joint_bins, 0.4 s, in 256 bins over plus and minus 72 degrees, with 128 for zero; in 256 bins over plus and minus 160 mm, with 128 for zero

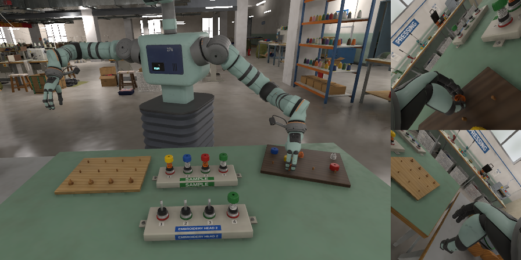R joints 26 90 -25 122 91 -62 42, 429 -330 204, 0 -1 -100, 94 34 0, 50, tips 12 8 105, 20 71 106, 5 70 106. L joints -21 44 32 98 78 -70 6, 292 591 30, 0 0 -100, -98 -18 0, 11, tips 12 -26 104, 21 -48 106, 5 -51 105. Torso joints 319. Base. Camera 1058 604 457, -84 -40 -37, -41 91 -3

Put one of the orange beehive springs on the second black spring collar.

128 128 128 128 128 128 128 160 128 128 128 128 128 128 128 128 128 131 137 129 136 133 117 145 0 128 128 128 128 128 128 128 128 128 128 128 128 128
